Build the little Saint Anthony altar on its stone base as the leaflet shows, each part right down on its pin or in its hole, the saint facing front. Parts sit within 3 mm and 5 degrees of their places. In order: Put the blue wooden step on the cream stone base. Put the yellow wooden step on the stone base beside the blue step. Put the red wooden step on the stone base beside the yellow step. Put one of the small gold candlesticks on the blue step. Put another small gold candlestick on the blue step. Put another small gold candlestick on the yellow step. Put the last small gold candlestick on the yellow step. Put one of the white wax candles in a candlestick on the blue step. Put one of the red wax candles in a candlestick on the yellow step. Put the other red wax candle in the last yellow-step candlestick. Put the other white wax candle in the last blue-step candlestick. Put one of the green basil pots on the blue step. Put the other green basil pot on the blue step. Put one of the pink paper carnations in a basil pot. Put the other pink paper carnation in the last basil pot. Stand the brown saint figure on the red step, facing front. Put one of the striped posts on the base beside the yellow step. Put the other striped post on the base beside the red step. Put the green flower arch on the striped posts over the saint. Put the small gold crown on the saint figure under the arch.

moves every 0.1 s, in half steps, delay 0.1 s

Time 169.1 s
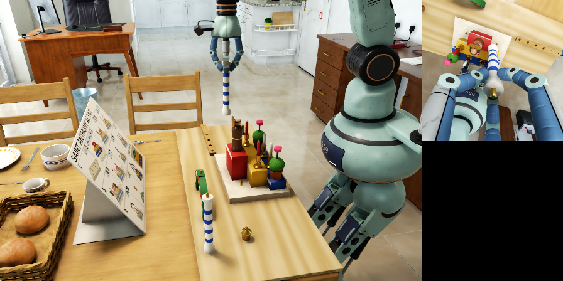C527 R509570507500600499504501600015t500486646i514508646m486508646e591477506

R514598520501486501500
R511600514500486500500
R507600510500486500500
R503598506501488501500
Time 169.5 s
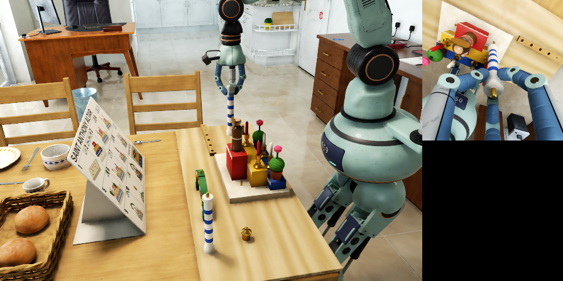C527 R512591511500600499494501600015t500486646i514508646m486508646e586479507

R503590503501488501500
R503570500500490500500
R501548501499494501500
R500524500
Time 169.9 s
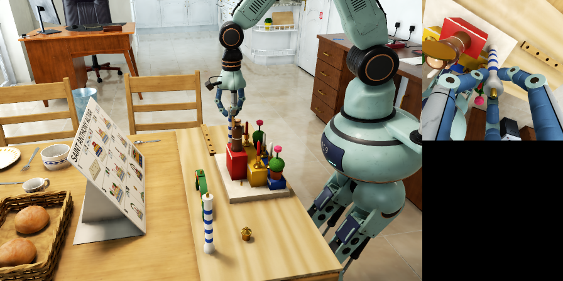C527 R513609511500600499486501599015t500486646i514508646m486508646e575484508

hold
hold
hold
R503508500503500500500m511495494
R504514499
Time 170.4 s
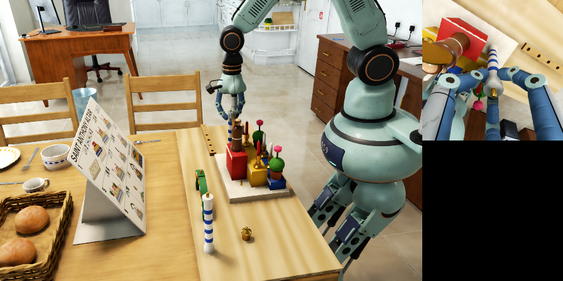C527 R513611511499600499485501599015t500486646i514508646m486508646e573485508

R503516497503500500500
R500516500
R500516500
R500514500
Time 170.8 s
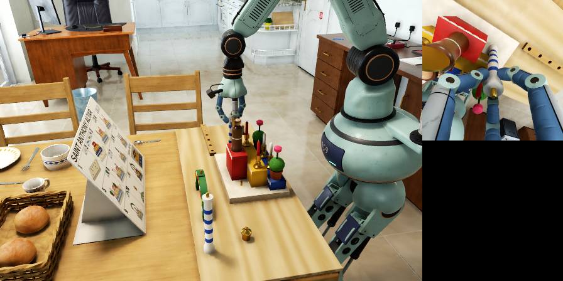C527 R513614511499600501485499599015t500486646i514508646m486509646e571486507

R500508500
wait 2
Rt500504498i495497497m506497497
Rt500501500i499500500m501500500
Rt500498500i502501500m498501500
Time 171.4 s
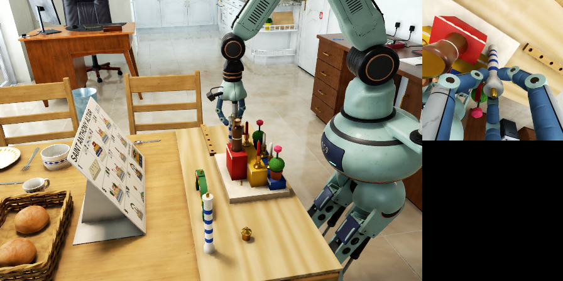C527 R513616511499600501485499599016t500485646i514509646m486509646e570487507

Rt500496500i503502500m497502500
Rt500488500i509505500m491505500
Ri509505500
Ri506503500m495502500
Ri502501500
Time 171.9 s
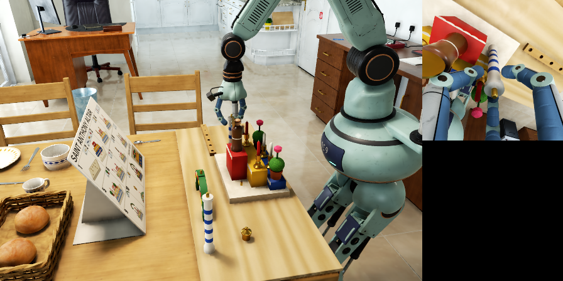C527 R513616511499600501485499599034t500475647i521513646m479513646e570487507

hold
hold
hold
hold
R500488500
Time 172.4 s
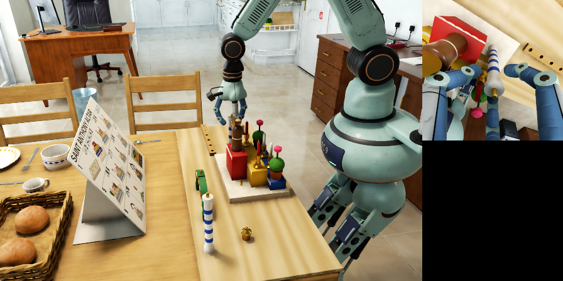C527 R513616511499600501485499599038t500473647i523514646m477513646e570487507

R500470500
R500454500
R501442501
R500436494
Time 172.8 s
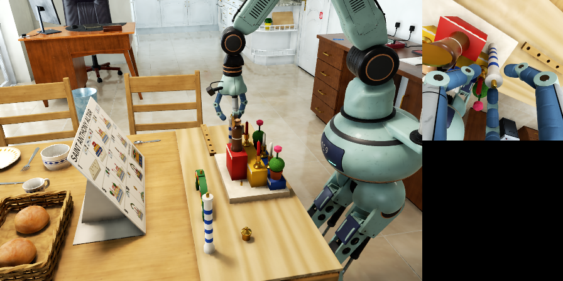C527 R513610511499600501485499599038t500473647i523514646m477513646e574485507

R497436480
R491446460
R487458436500500497500
R483474418
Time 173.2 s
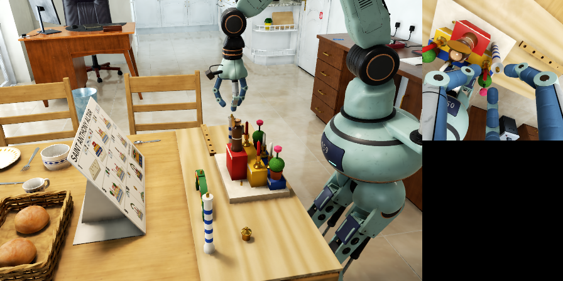C527 R513598508499600501485499599038t500473647i523514646m477513646e582481506

R479490408
R479500402
R480504401
R479506402
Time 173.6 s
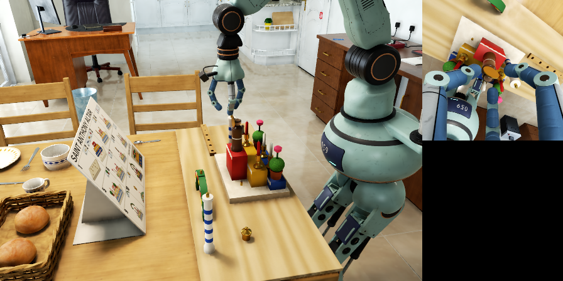C527 R508594487500600501485499599038t500473647i523514646m477513646e579483500

R479508402
R480506401497500500500
R480506401
R479506402
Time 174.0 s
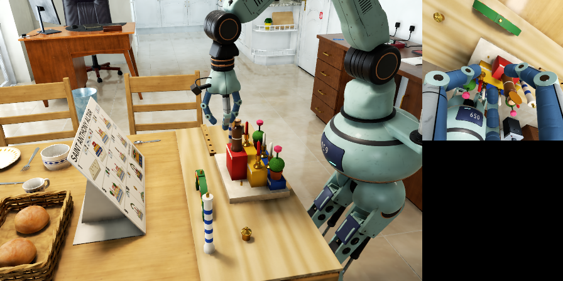C527 R503595465500600501485499599038t500473647i523514646m477513646e573487492

R477506401
R479506400
R479506402
R479508402
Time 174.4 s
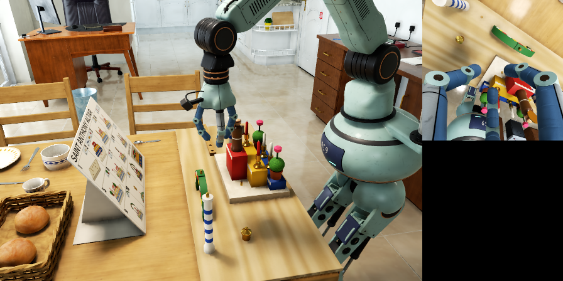C527 R498596444500600501485499599038t500473647i523514646m477513646e566495482

R480508401
R482514405
R482524417
R486532438
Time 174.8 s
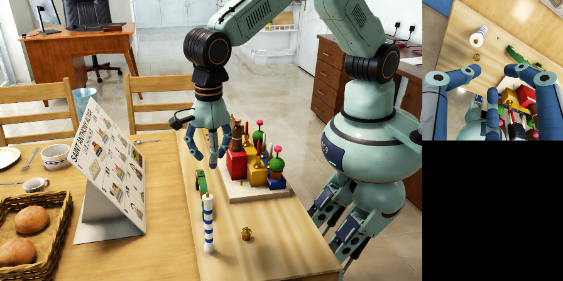C527 R494598422500600501485499599038t500473647i523514646m477513646e560506470

R491538463
R497530483
R500514494
hold
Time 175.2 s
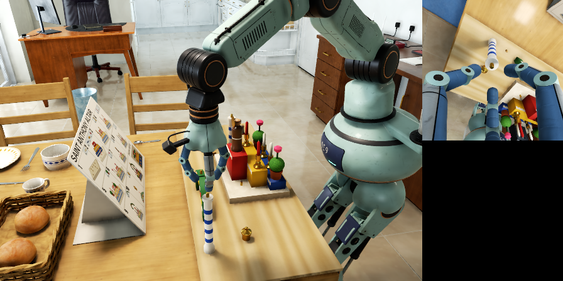C527 R492605413500600501485499599038t500473647i523514646m477513646e556514463

hold
R500522500
R500546500
R500560500
